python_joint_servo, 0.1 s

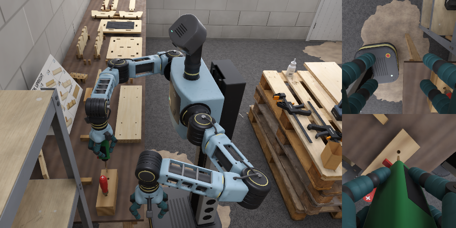R joints 93 -9 -83 69 -89 97 42, 427 129 258, 0 0 -100, -80 -59 0, 18, tips 19 -17 130, 19 18 131, -19 18 131, -19 -18 131. L joints 92 111 -75 129 -80 103 11, 290 436 280, 0 0 -100, 99 -14 0, 54, tips 19 35 131, 19 -35 131, -19 -35 131, -19 35 131. Torso joints 734. Base. Camera 359 924 1105, -19 -74 -65, -98 20 5
right.servo_j([1.630, -0.165, -1.449, 1.196, -1.557, 1.695, 0.728])
right.gripper.move(0.018)
right.move_thumb(0.019, -0.017, 0.130)
right.move_index(0.019, 0.018, 0.131)
right.move_middle(-0.019, 0.018, 0.131)
right.move_ring(-0.019, -0.018, 0.131)
left.servo_j([1.602, 1.936, -1.311, 2.246, -1.397, 1.799, 0.189])
left.gripper.move(0.054)
left.move_thumb(0.019, 0.035, 0.131)
left.move_index(0.019, -0.035, 0.131)
left.move_middle(-0.019, -0.035, 0.131)
left.move_ring(-0.019, 0.035, 0.131)
torso.move(0.734)
base.move(0.000, 0.000, 0.000)

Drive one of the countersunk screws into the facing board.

right.servo_j([1.631, -0.154, -1.446, 1.216, -1.556, 1.696, 0.738])
right.gripper.move(0.003)
right.move_thumb(0.018, 0.009, 0.116)
right.move_index(0.019, -0.021, 0.105)
right.move_middle(-0.019, -0.021, 0.105)
right.move_ring(-0.019, 0.021, 0.106)
left.servo_j([1.605, 1.941, -1.307, 2.257, -1.394, 1.802, 0.194])
left.gripper.move(0.055)
left.move_thumb(0.019, 0.035, 0.132)
left.move_middle(-0.019, -0.036, 0.132)
left.move_ring(-0.019, 0.036, 0.131)
base.move(-0.007, -0.008, 0.014)
